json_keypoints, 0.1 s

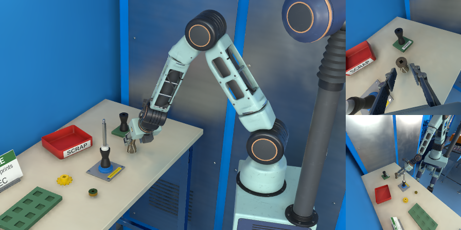R 483 -263 919, 37 -56 -74, -83 -55 0, 47. Base. Camera 133 1187 1865, 13 -86 -49, -99 -17 4
{"arm": {"points": [438.6, -196.0, 1008.0, 511.2, -244.1, 918.8, 455.0, -281.3, 918.6]}, "base": [0.0, 0.0, 0.000]}

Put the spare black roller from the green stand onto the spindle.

{"arm": {"points": [431.8, -186.1, 1035.0, 505.5, -233.5, 945.8, 446.7, -272.2, 945.6]}, "base": [0.1, -0.1, 0.000]}
